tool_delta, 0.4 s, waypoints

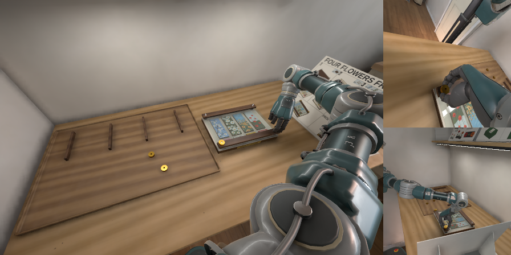R 382 489 467, 1 100 0, -47 0 -88, 18, tips 15 28 124, 23 62 125, 6 62 125, -10 43 56, -22 42 51. Base. Head -38 46. Camera 558, 0 72 69, 100 0 0

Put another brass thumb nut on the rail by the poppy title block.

R501500501500500500485t501515496i499494498m499493497r500500500l500500500 B500500500
